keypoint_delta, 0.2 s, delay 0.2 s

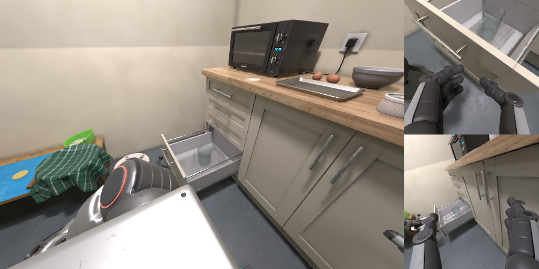R 412 296 88, -4 13 99, 98 19 1, 126, tips 0 -75 145, 23 74 147, 0 74 147, -23 74 147. L -213 665 557, 28 71 65, 92 0 -39, 30, tips 0 25 145, 23 -23 147, 0 -23 147, -23 -23 147. Base. Head 60 34. Camera 1084, 0 57 82, 100 0 0

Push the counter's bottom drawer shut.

R500500500 L499529498501499501501499501t500501500i500500500m500499500r500500500
